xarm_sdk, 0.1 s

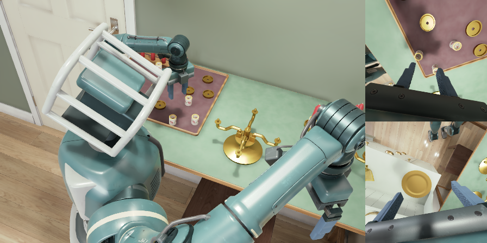R 372 -305 473, 0 0 -100, 0 100 0, 110. L 286 401 147, 1 -1 -100, 94 35 1, 48. Base. Camera 58 -603 1040, 17 68 -71, 98 -20 4
right.set_servo_cartesian([371.8, -304.6, 472.6, 179.9, -0.1, 180.0])
right.set_gripper_position(850)
left.set_servo_cartesian([286.0, 401.2, 146.6, 179.7, 0.9, 110.7])
left.set_gripper_position(370)
base.move(0.0, 0.0, 0.0)

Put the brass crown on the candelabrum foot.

right.set_servo_cartesian([371.6, -304.7, 472.7, 180.0, 0.0, 180.0])
left.set_servo_cartesian([251.5, 440.1, 138.0, 179.7, 0.4, 120.4])
